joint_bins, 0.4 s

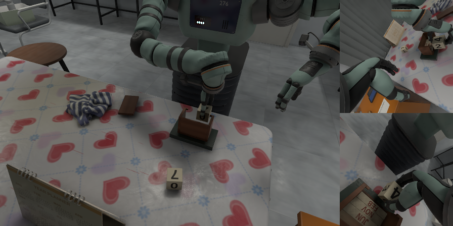R joints 80 7 -57 73 132 -132 -53, 420 84 76, 24 0 -97, -97 -1 -24, 40, tips 13 13 104, 18 65 105, 4 66 105. L joints 50 107 -39 130 104 -49 30, 440 299 202, 0 0 -100, -86 51 0, 56, tips 13 -5 104, 18 -74 105, 3 -74 105. Torso joints 185. Base. Camera 963 171 530, -70 -27 -66, -39 92 3

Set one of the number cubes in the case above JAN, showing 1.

128 127 127 129 121 130 131 79 128 128 128 128 128 128 128 128 128 128 128 128 128 128 128 128 178 128 128 128 128 128 128 128 128 128 128 128 128 128
